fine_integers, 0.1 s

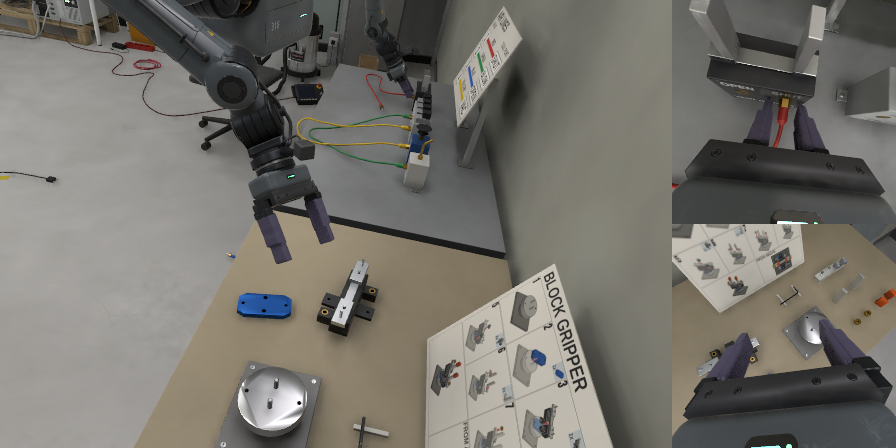R 414 -508 1081, 64 -31 -70, -26 -95 18, 94. L 241 752 884, 59 16 -79, 26 -97 0, 31. Base. Camera 633 -1005 1556, -26 74 -62, 90 42 13
41448,-50805,108077,26630,-2588,10438,9400,24148,75239,88414,-28653,-3780,-9804,3146,0,0,0

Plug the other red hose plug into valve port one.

41442,-50814,108086,26629,-2588,10437,9400,23581,75060,89107,-28660,-3781,-9800,3146,17,4,-5
